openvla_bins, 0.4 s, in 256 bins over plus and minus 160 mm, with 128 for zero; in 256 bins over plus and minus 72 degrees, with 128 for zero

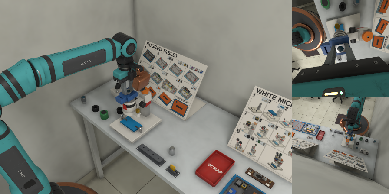R -81 -31 1165, 3 78 63, 69 -47 55, 29. Base. Camera 934, -3 -78 -62

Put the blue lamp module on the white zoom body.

128 129 129 128 129 128 0 128 128 128
